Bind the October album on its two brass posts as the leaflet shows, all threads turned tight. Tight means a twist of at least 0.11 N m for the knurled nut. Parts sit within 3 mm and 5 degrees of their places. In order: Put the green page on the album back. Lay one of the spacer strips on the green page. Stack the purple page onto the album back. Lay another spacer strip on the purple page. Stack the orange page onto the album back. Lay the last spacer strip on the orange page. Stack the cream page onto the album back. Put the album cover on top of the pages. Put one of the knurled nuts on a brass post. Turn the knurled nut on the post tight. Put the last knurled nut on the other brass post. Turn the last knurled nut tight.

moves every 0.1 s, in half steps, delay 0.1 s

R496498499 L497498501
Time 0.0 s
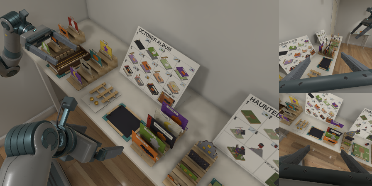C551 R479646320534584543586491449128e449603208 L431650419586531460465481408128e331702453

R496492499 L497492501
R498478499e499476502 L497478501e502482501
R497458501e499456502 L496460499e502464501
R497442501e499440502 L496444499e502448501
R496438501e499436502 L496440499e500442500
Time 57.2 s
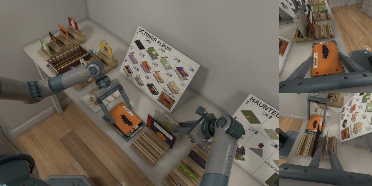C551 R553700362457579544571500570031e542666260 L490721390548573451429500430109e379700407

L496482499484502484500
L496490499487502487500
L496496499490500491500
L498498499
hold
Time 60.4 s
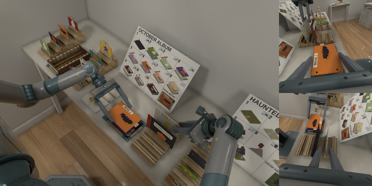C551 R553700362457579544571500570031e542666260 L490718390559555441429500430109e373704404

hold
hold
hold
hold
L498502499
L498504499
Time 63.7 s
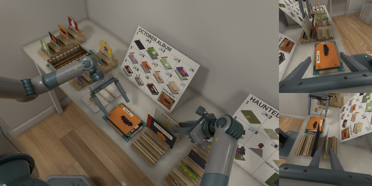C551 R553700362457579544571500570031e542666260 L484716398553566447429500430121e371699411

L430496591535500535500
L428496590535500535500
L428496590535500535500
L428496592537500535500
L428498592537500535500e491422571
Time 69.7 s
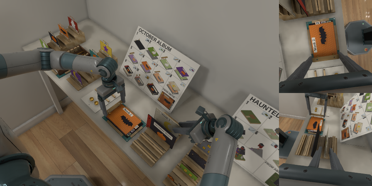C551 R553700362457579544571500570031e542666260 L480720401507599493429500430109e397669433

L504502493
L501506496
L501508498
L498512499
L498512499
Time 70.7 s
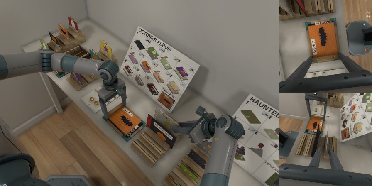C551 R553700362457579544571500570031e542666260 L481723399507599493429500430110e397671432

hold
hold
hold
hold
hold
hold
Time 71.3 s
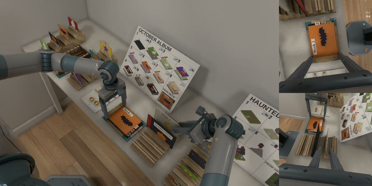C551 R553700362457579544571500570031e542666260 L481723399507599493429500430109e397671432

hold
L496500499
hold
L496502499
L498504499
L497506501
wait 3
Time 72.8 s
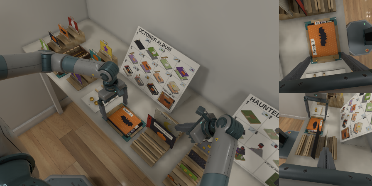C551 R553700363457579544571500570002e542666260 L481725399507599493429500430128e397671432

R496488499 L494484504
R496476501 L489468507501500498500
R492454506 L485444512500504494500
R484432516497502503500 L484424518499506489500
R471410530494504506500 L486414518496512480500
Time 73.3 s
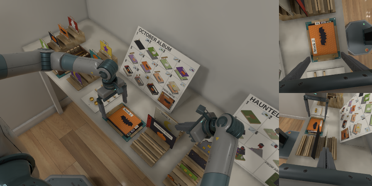C551 R552697363457579544571500570002e543665260 L480721400508599493429501430128e396670433

R458394545492506510500 L491412516495518471500
R448388555490506511500 L494416513495524465500
R443388557489506513500 L496418511496526461500
R439404551486510516500 L499420508497528459500
R436424542484514522500 L499420508495528458500
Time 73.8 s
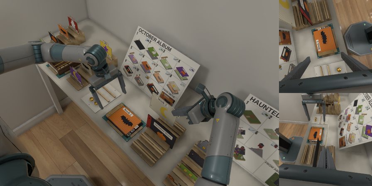C551 R545679371454579541573508567002e547658270 L479705403525596489422513439128e386664440

R429452529482518528500 L500420506495528458500
R425472522481520532500 L500418506495528458500
R424488515480522535500e484526529 L498418506495528458500
R424494513479522537500 L498418506495528458500
R425496511479524539500 L498418506493528458500
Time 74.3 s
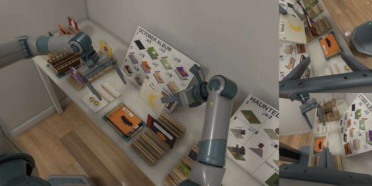C551 R532669377445574538577529557002e546656279 L479689405547586479418534454128e371661444

R424496513479524537500 L498418506493528458500
R424496513479524537500 L496416505493528458500
R425496511479524537500 L496416505495528456500
R427496510480522535500 L497418503495526458500
R436496510481520534500 L503426499495526458500
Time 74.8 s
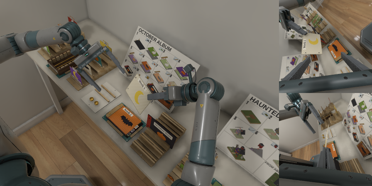C551 R518669380433564537574555538002e543663281 L479674406564569465423555467128e359660444

R449496508485516527500 L517446487497522465500
R467496506490512518500 L536474474496516473500
R480498502 L559508454497510484500
L576534443
L578548443
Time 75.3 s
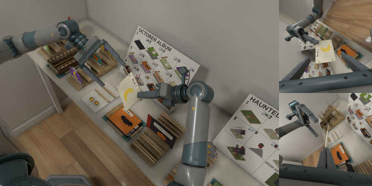C551 R508668382427556539567570524002e540667281 L483665404571553454433570476128e357663443

L568548453501500498500
L549536468
L532524481
L516512490
hold
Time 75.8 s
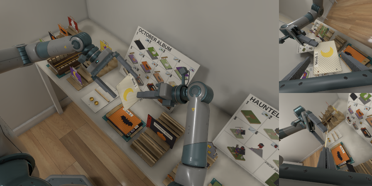C551 R508668382427556539567570524002e540668281 L495673395572552453433571476128e369670438

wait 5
L499498497
hold
hold
L499498497500500500477
hold
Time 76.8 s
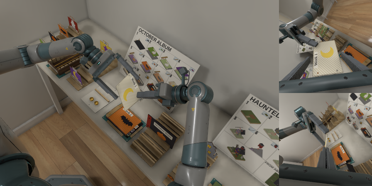C551 R508668382427556539567570524002e540668281 L496674395572552453434571476128e370671438

hold
hold
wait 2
R498498499500500500528
hold
hold
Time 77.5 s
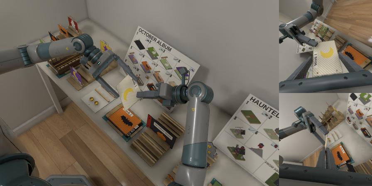C551 R508668382427556539567570524005e540668281 L496674395572552453433571476109e370671438

hold
R504494495
R515486488
R532476479501498498500 L499502497499498502500
R551470466504496495500 L497508497496496505500
R563478456508492488500 L493522496492492512500
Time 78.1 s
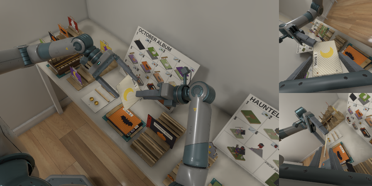C551 R510667381427556539567570524030e541666280 L496674395572552453433571476109e370671438

R566498448513486479500 L489540494487486521500
R564516445518482470500 L487554494482480528500
R561530444522478465500 L484564492481478534500
R559538444523478461500 L484568492477476537500
R559542444523476461500e502500454 L482572490477474539500
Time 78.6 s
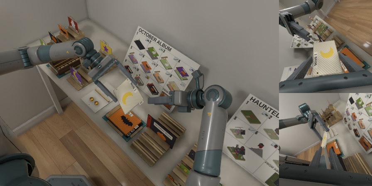C551 R523667372432562538573558536030e544662273 L495682394569557455428559464109e370673437

R559542444524476459500 L482572490477474539500
R558542445523476461500 L482570490477474539500
R558542445524476459500 L480570489477474539500
R558542445524476459500 L480570489477474539500
R557544449523476461500 L482574490477476537500
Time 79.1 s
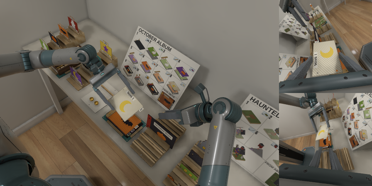C551 R535675361443572540578530555030e545662262 L492696392560567456424531443109e371676434

R554546452523476463500 L487582489478478535500
R542556461519480468500 L491586489479484531500
R527572475514486477500 L497584491484490524500
R509584490507492485500 L500570494489494515500
R497588503 L499550496493498508500
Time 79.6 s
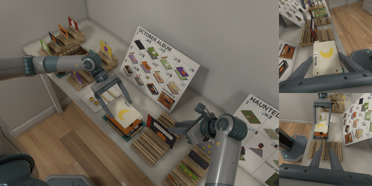C551 R544685353455578543572504569030e543663251 L490712390550573453428505431109e373680431

R489578507501498496500 L499530497
R489558507 L498514499
R492536506
R495520503
hold
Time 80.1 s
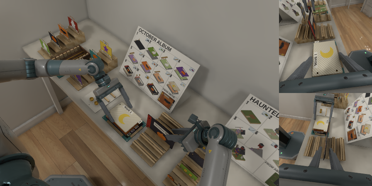C551 R544700354456579544571500570030e540669249 L490719390548573451429500430109e374682429

hold
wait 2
L498500499
L498502499500498500500
L498506499
L498508499
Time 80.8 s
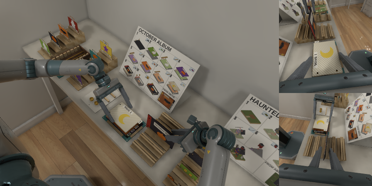C551 R544701354457579544571500570030e539669249 L490719390548573452429500430109e374682429

L498510499
L497512501
L497512501
L498512499
L498508499
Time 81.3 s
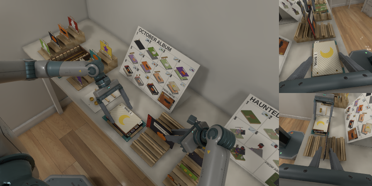C551 R544701354457579544571500570030e539669249 L490721390548573452429500429109e373683428

hold
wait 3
L496500499
hold
L496500501499500497500
L496500501497500497500
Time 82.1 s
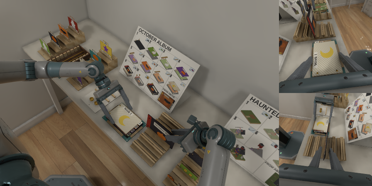C551 R544701354457579544571500570030e539669249 L490722390548573452429500429109e373683428

hold
hold
L498498499499500497500
hold
L498498499
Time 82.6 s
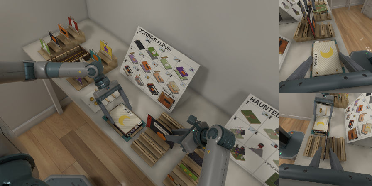C551 R544701354457579544571500570030e539669249 L490722390549572451429500429109e372684428

hold
R498498499500500500470 L498498499500500500519
hold
hold
hold
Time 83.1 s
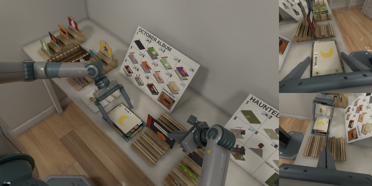C551 R544701354457579544571500570002e539669249 L490722390550571450429500429128e372684427

R496496499 L498496499
R496488499 L495484503
R496476501 L491466508
R491452508e508492520 L482440515504502495500
R484430516497502501500 L479418520508506490500
R471408530494504504500 L474404523512512483500e476468528
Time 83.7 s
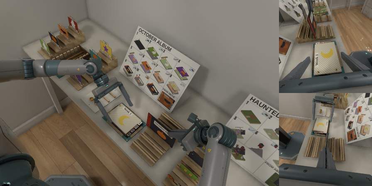C551 R543697354457579544571501570003e540668249 L489717391550571451429501429128e371682429

R460394544493504508500 L473400525516516476500
R450388555490506511500 L475398523519520468500
R445390558489508515500 L475400523522522465500
R440404554486510518500 L476400522523522463500
R440426548484514522500 L476400522525522464500
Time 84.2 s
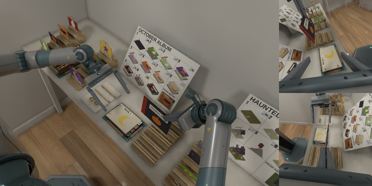C551 R536678363453579541574509567003e544663261 L484698396557568453424522439128e365676434

R438452541482518528500 L476402522525522464500
R441474533481520534500 L477400520525524464500
R440486529479522537500 L477402520525524464500
R440492529479524537500 L477402520525524464500
R438494528479524537500 L479404518523522463500
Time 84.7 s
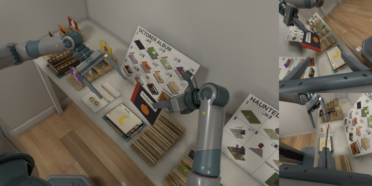C551 R524670371443573537577533555003e545661273 L480679401566560455425550457128e357669439

R438496528479524537500 L483410513522520465500
R439494526479524537500e478532529 L503432499518518470500
R441496527479524537500 L523464482516514478500
R445496526480524535500 L553502461509510486500
R452496524483522532500 L572532448
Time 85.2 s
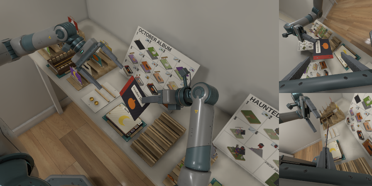C551 R512669377432563538573558536003e541666278 L480666402571553454432569474128e354665441

R463496517487516525500 L577546445
R473496510492510518500 L568546453
L549536466
L532524479
hold
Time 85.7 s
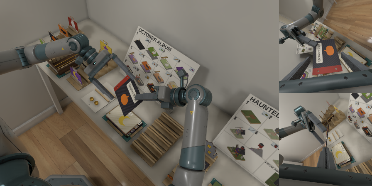C551 R507669380427556539567571524003e539670279 L493674393571552453433571476128e367672437

L506506496
hold
hold
hold
L499498497500500500481
hold
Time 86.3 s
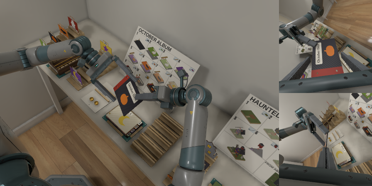C551 R506669380427555539566571524003e538670279 L494675392572552453433571476128e369674436

hold
hold
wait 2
R498498499498500499540
R498498499498500499540
R496498499500500500540
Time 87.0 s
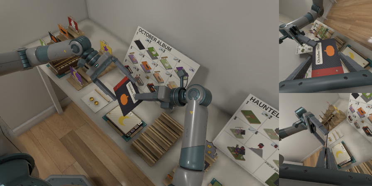C551 R507669380427555539566571524006e538670280 L494675392572552453433571476113e369674436

R496498499500500500523
hold
R499498497
hold
hold
hold
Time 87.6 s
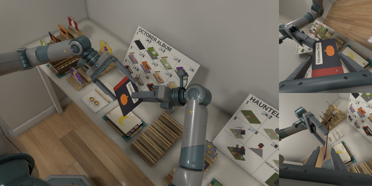C551 R506669380427556539566571524047e539670280 L494675392571552453433571476113e369674436

hold
R504492495
R516484490
R533474475501500496500 L498502499499498502500
R554468452504498493500 L498510499496496505500
R569470426508496484500 L494522498492490512500
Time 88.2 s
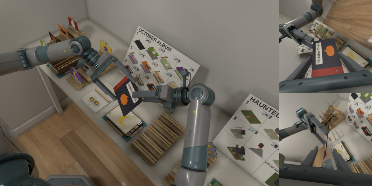C551 R509667378427556539567570524061e539669279 L494675392571552453433570476113e369674436

R575482400513492475500 L492540497486484523500
R575494381516488465500 L491554497482480530500
R574506371518484459500 L489564496480476535500
R573510368518484458500e507476382 L487568496477476537500
R572512366519484456500 L487570496477474539500
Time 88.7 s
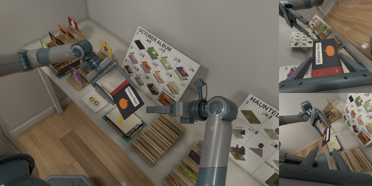C551 R524665358436566541577554534061e544663262 L493684392568559455426555461113e369675435

R567512375518484459500 L487570496477474539500
R558510387514486463500 L486568498477474539500
R546508412511488472500 L484570497477474539500
R529504444506492481500 L484570497477474539500
R514500471 L487576494477476539500
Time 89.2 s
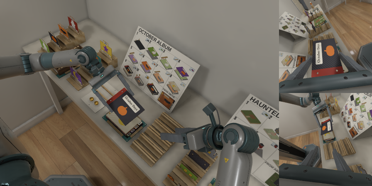C551 R536667336450575543584529546061e543658239 L491698391559568456424527441113e371678433

R504498489 L492582493478478535500
L496586492480484529500
L498580493484490522500
L500564494489496513500
L499544497
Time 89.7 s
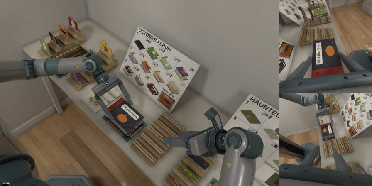C551 R538667334452576543584526548061e543657235 L490714390549573452428503430113e374682429

L499526497
L498512499
hold
hold
hold
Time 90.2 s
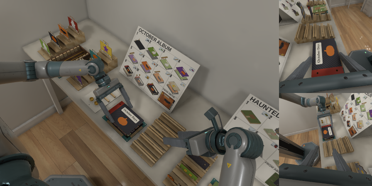C551 R538667334452576543584526548061e543656235 L490719390548573452429500430113e374684427

hold
L498500499
R498498499501500498500 L498502499
L498506499
L497508501
L497510501
L497510501
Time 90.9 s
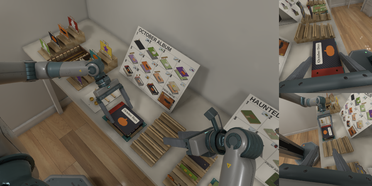C551 R538667334452576543584526548061e543656235 L490720390548573452429500430113e374684427

L496510499
L496508499
hold
L498502499
hold
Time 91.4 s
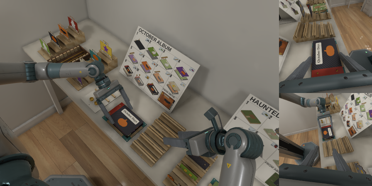C551 R538667334452576543584526548061e543656235 L490722390548573452429500430113e374685426

hold
hold
L498498499500500500512
hold
hold
hold
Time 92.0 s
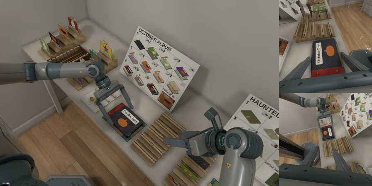C551 R538667334452576543584526548061e543656235 L490722390548573452429500430125e374685426

L496492501
L496480501
L487466506503498503500
L476454515508498509500
L457456528514500515500
L436466542522500522500
